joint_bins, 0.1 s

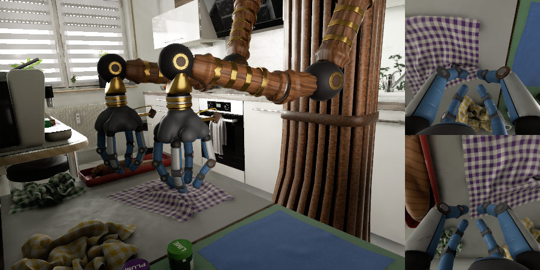R joints -37 32 47 76 -23 -98 -54, 734 -151 844, 1 0 -100, 71 70 0, 34, tips 0 -26 179, 27 0 179, 0 27 179, -28 0 179. L joints -11 20 -6 86 2 -105 -29, 671 87 844, 0 0 -100, -70 72 0, 37, tips 0 28 179, 28 0 179, 0 -29 179, -28 0 179. Torso joints 494. Base. Camera 1007 630 1100, -58 -79 -22, -80 60 -5

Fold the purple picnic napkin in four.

122 121 129 139 133 125 130 30 128 130 128 127 128 128 128 127 128 130 128 128 128 124 128 134 127 127 129 37 128 126 128 127 128 128 128 129 128 129 128 128 128 128 128 128
